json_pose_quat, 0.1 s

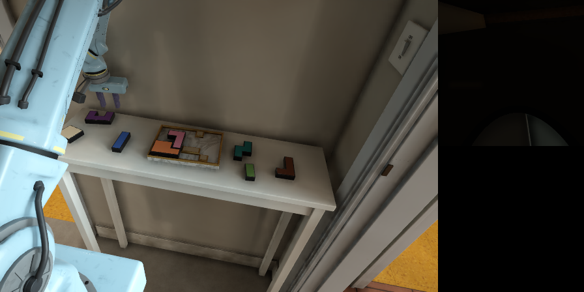R 628 193 906, 13 2 -99, 15 -99 0, 32. Camera -16 -231 1351, 77 7 -64, 16 -98 9
{"arm": {"position": [0.628, 0.193, 0.906], "rotation": [0.003, -0.995, -0.076, -0.066], "gripper": 0.032}}

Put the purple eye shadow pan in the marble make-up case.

{"arm": {"position": [0.629, 0.199, 0.900], "rotation": [0.003, -0.993, -0.098, -0.068]}}
